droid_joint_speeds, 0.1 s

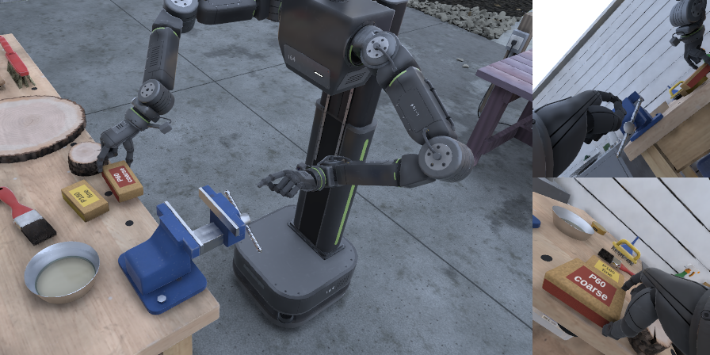R joints 92 16 -119 73 -140 44 -86, 690 -54 930, 24 6 -97, 97 -1 24, 39, tips 12 4 105, 14 73 105, 5 37 54, -8 34 48, -18 34 44. L joints 39 70 -100 128 -70 -81 122, 428 246 929, 86 -1 -50, -50 0 -86, 0, tips 28 -66 79, 24 -92 102, 4 -34 54, -8 -32 49, -18 -31 46. Torso joints 748. Camera 963 806 1630, -52 -57 -64, -79 61 10

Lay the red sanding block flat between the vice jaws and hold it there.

[0.23, -0.12, 0.20, 0.13, 0.32, 0.18, -0.02, 0.70, 0.000, 0.000, 0.000, 0.000, 0.000, 0.000, 0.000, 0.000, 0.000, 0.000, 0.000, 0.000, 0.000, 0.000, 0.000, 0.00, 0.00, 0.01, 0.00, 0.00, 0.00, 0.00, 1.00, 0.000, 0.000, 0.000, 0.000, 0.000, 0.000, 0.000, 0.000, 0.000, 0.000, 0.000, 0.000, 0.000, 0.000, 0.000, -0.001]
